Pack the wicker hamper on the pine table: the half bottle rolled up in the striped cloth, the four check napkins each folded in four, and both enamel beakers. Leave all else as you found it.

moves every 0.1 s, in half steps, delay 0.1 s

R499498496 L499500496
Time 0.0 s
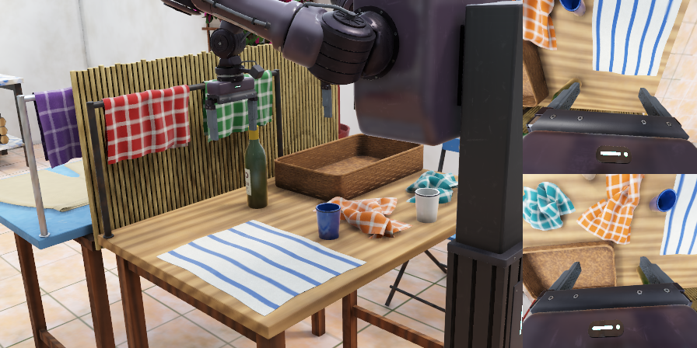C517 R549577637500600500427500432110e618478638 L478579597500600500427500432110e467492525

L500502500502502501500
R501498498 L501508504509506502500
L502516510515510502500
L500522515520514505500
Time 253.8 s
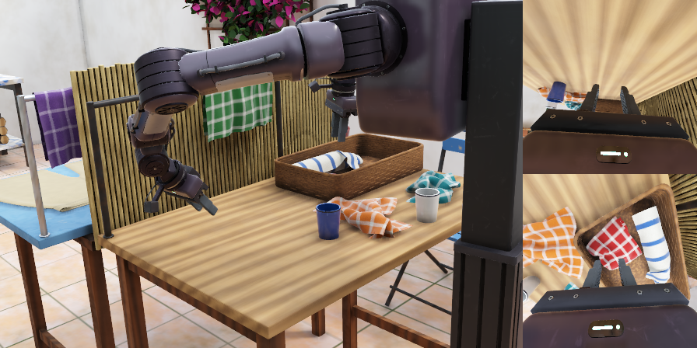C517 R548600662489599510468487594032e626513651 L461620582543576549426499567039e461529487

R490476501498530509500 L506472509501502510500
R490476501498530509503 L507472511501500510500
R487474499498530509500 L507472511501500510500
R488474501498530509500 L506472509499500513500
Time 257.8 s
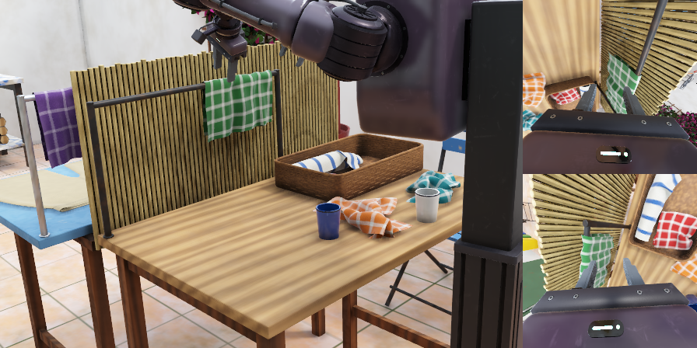C517 R516544677464585538575551458049e615491649 L472546634486583554442448563049e472490521

R455490541490526511500 L467484562500500502500
R453492543491524513500 L463488563
R465494534494518510500 L472492551
R477494522495512505500 L484492533
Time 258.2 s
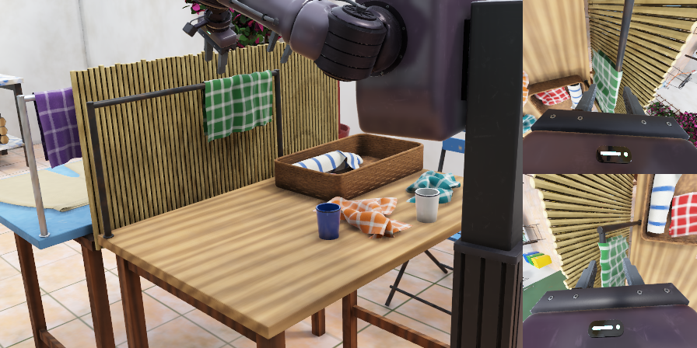C517 R506543687464585538561552441049e605489649 L464543648485583554442448563049e479490534

R489494507499506502500 L493492512
hold
hold
hold
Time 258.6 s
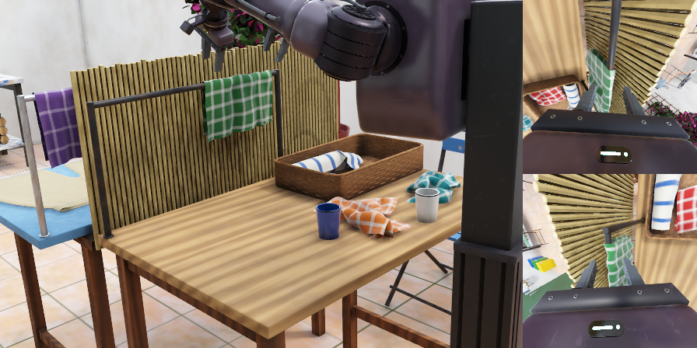C517 R504542690464585539558553438049e601489648 L463542652485582555443448563049e483490539

L500500498
hold
R501500498
R501500498
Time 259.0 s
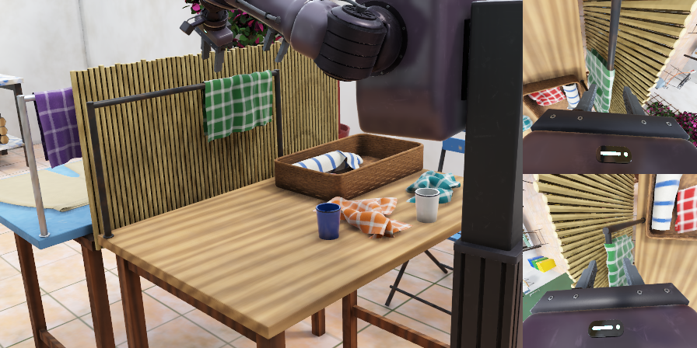C517 R504542690464585539558553438049e601489648 L463542652485582555442448563049e484490539

R501498496
hold
hold
hold
R498502499 L502504500
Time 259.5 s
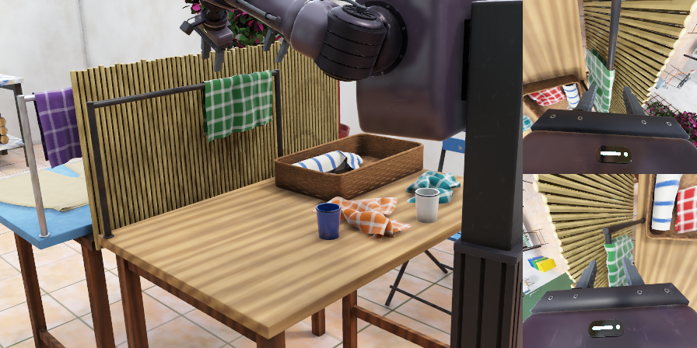C517 R504542690464585539558553438049e601489648 L463542652485582555443448563049e483490539

R494508500 L501510504
R492516502 L500518508
R488522503500500502497e484504500 L499522513502498500497
R486522503 L500524516
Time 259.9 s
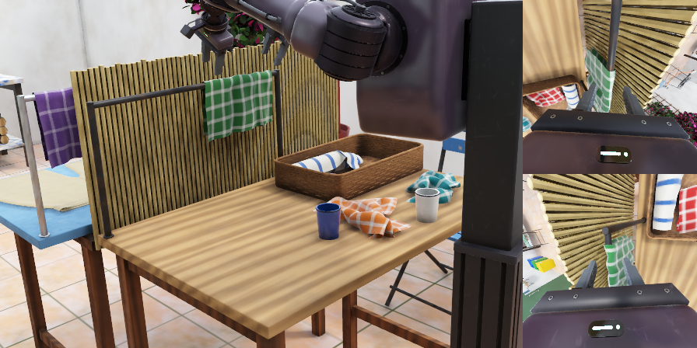C517 R502546691464585539558553438049e600490649 L463545654485582555442448563049e484492541

R486520503 L500524515
R487522505 L502526514500500502500
R487522505500500500497 L500524515500500502496
R487518505 L498524515
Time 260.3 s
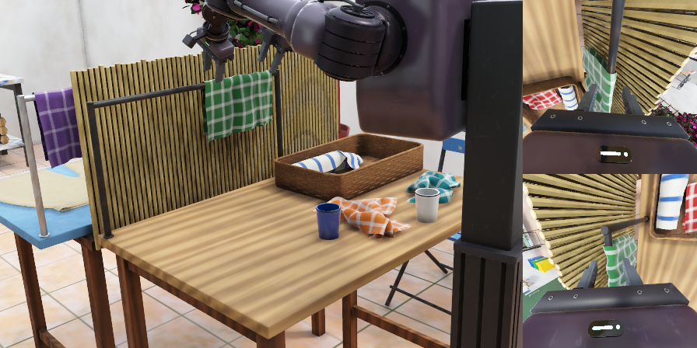C517 R499551693464585539558553438043e597491649 L462551659484582555442447562043e487496545

R489518507 L497526513
R491518506 L497524511
R491516506500500502497 L496522509
R493512504 L498518507
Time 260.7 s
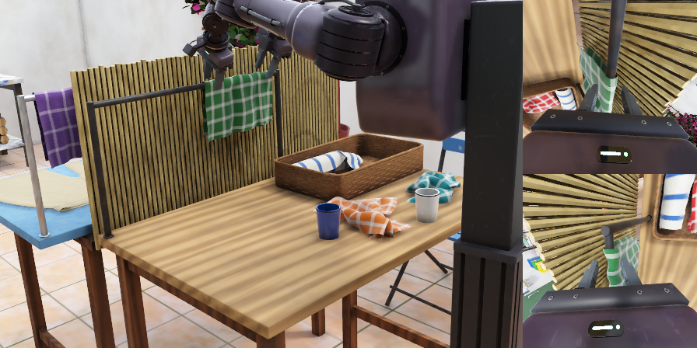C517 R496555695464585539557553438040e594493649 L461557663484582555442447562043e491500550

R497506503 L500512502502500500497
L501504498
R501498496 L500500494
hold
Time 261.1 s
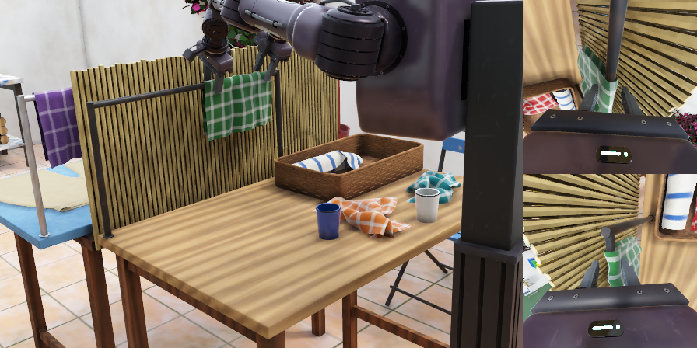C517 R495557696463585539557553438040e593495649 L461559665484582556442447562043e493503553

hold
hold
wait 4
R500496494
hold
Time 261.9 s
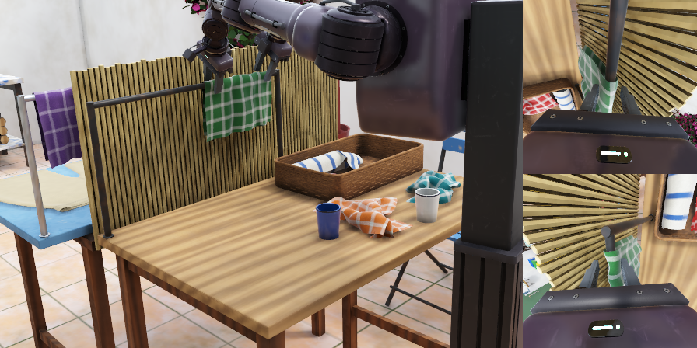C517 R495557696463585539557553438040e593495649 L461559665484582556442447562040e494503553

hold
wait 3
R498496499
R498494499
R498496499
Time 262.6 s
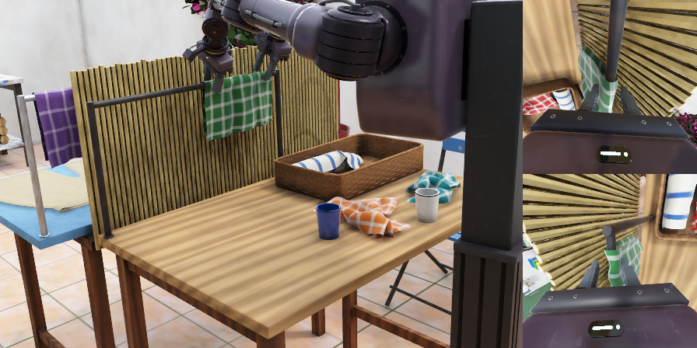C517 R495557696463585539557553438040e592494649 L461559665484582556442447562040e494503553

R498496499
R500496498
R500496498
R500496498
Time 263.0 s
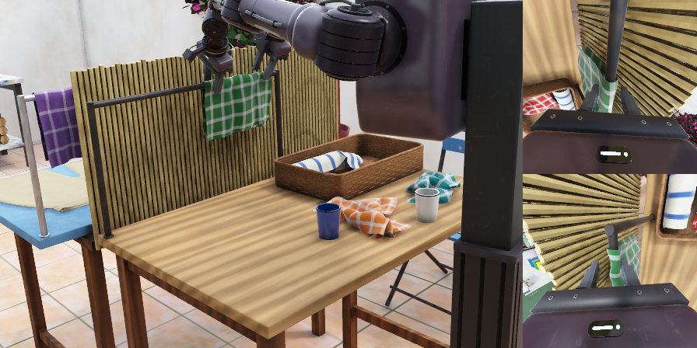C517 R494556697463585539557553438040e592494649 L461559665484582556442447562040e494503553

R500496498
R500496498
hold
R498494499
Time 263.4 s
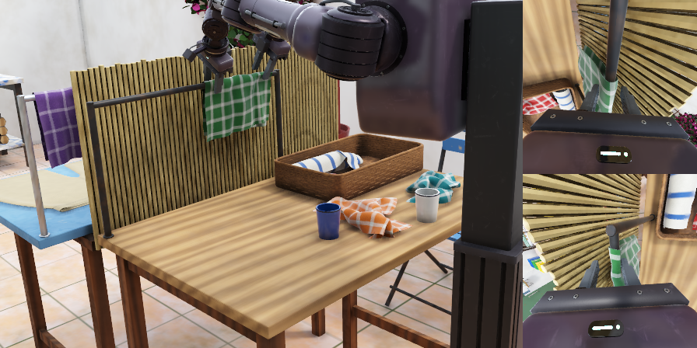C517 R494556697463585538557553438040e591494649 L461559665484582556442447562040e494503553

hold
R501498496 L502498493
hold
hold
